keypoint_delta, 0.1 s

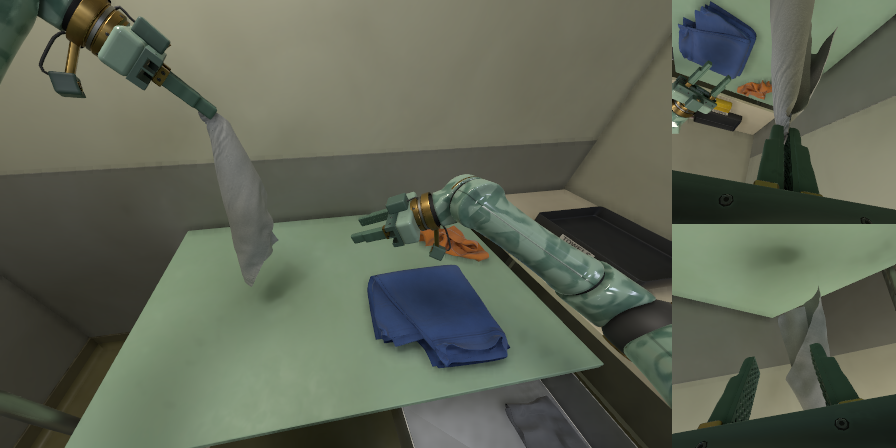R 56 308 375, -80 52 28, -33 0 -94, 51. L -219 80 419, 57 74 34, -46 -5 89, 3. Base. Head -8 38. Camera 1406, 0 62 79, 100 0 0

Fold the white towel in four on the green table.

R501507504494498495499498493 L503503504496507494494510483 B500500500
